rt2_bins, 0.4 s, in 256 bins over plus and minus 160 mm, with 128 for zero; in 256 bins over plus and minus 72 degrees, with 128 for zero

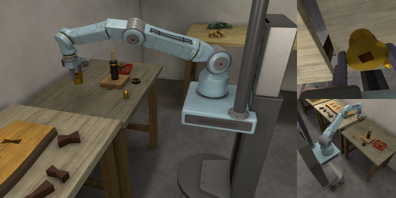R 738 178 955, 0 0 -100, 2 -100 0, 57. Base. Camera 68 1087 1419, 26 -83 -49, -96 -28 -3

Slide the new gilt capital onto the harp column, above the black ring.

0 121 96 192 128 128 119 85 128 128 128
